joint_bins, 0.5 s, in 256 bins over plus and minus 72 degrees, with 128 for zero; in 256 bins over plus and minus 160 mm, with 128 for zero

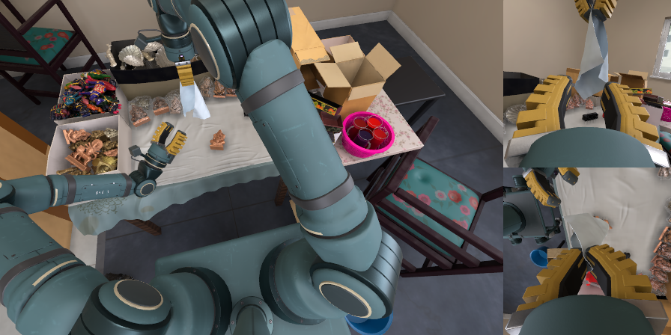R joints -39 57 -31 65 12 76 101, 613 37 326, -13 5 -99, 99 6 -13, 0. L joints 47 72 27 110 88 73 -12, 549 117 192, 59 -70 41, -76 -65 0, 36. Torso joints 101. Camera 72 -15 759, 45 -11 -88, -24 -97 0

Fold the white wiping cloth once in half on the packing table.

127 127 125 130 132 125 142 0 130 126 131 134 138 125 123 97 128
